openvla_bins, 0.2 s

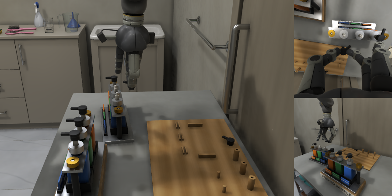R -50 -55 948, -6 90 43, -18 -43 88, 15, tips 0 -19 175, 30 102 174, 0 19 177, -30 95 176. Camera 537, 0 -91 -42

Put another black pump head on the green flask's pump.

106 119 148 128 56 95 1 128 128 128 128 128 128 128 128 128 128 128 128
